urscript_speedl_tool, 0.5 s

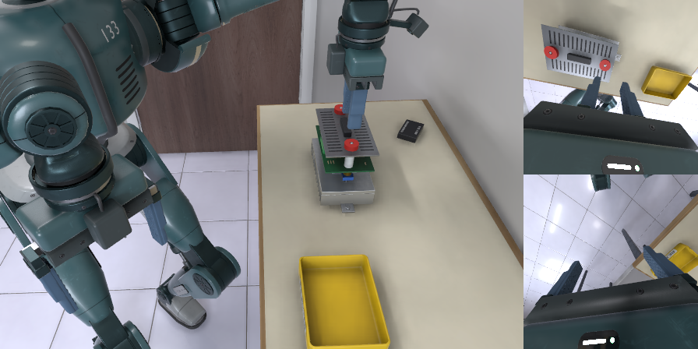R -178 378 279, 0 100 0, 67 0 74, 110. L 135 364 558, 0 100 0, 3 0 -100, 36. Base. Camera 1325, -2 66 75, 100 3 0

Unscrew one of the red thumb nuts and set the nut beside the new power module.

speedl(in_tool([0.000, 0.000, 0.000, 0.00, 0.00, 0.00]), a=5) # right
rq_move(0) # right
speedl(in_tool([0.002, -0.025, 0.033, 0.00, -0.01, 0.72]), a=5) # left
rq_move(172) # left
set_base([0.000, 0.000, 0.000])
